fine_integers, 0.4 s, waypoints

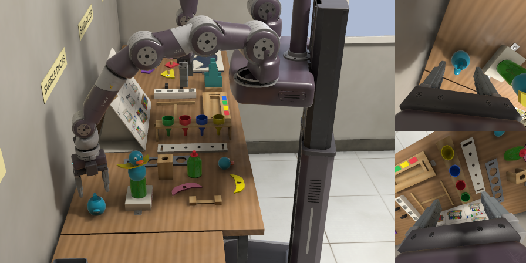R 327 -123 252, 0 0 -100, 0 100 0, 94. L 526 375 87, -1 -1 -100, -87 -49 1, 68. Base. Camera 2 1541 963, 15 -86 -48, -99 -16 -1
32729,-12280,25202,3,-31398,19,9400,52632,37461,8652,27032,-15822,-42,6751,0,0,0

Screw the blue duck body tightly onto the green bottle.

32767,-12263,25193,3,-31405,6,9400,52564,37359,7981,26342,-17099,-85,6751,5,-4,-1
